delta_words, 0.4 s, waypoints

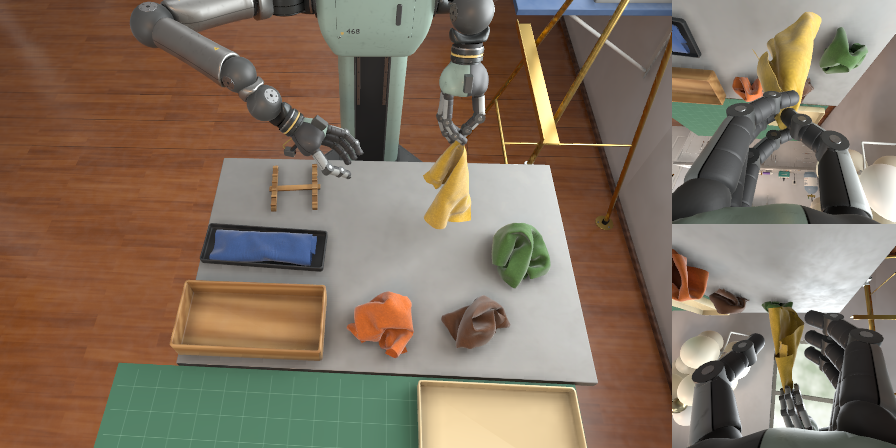R -4 896 743, 76 60 -25, 22 13 97, 44, tips 0 -31 144, 23 31 147, 0 31 146, -23 31 146. L 222 764 705, -1 90 -43, 100 -1 -4, 0, tips 0 5 144, 23 6 143, 0 -11 150, -23 8 143. Base. Camera 1870, -3 84 54, 100 4 0

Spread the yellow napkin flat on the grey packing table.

R right 49 up 15 away 10 tipnear 9 cw 11 tipright 8 close 7t500502500i500496500m500497500r500496500 L right 0t500486493i500500500m500517493r500500500 B500500500
